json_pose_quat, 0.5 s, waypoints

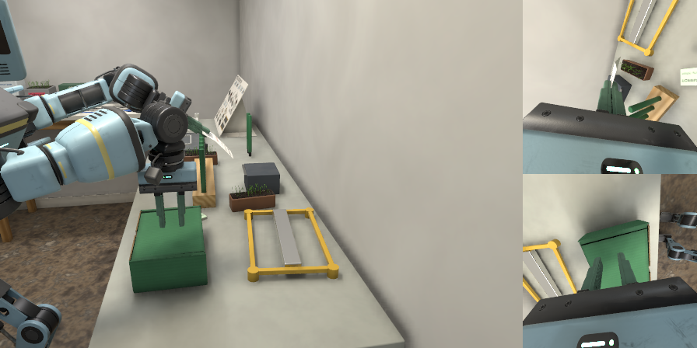R 638 -84 929, -1 0 -100, -97 -24 1, 28. L 641 244 1034, 80 22 -56, -54 -14 -83, 0. Base. Camera 876 -781 1307, -7 93 -36, 100 8 0
{"right": {"position": [0.638, -0.084, 0.929], "rotation": [0.003, 0.789, -0.614, -0.002], "gripper": 0.028}, "left": {"position": [0.641, 0.244, 1.034], "rotation": [0.375, -0.699, 0.538, -0.286], "gripper": 0.000}, "base": [0.000, 0.000, 0.000]}

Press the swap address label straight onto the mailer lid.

{"left": {"position": [0.596, 0.055, 0.986], "rotation": [0.422, -0.675, 0.514, -0.321]}}
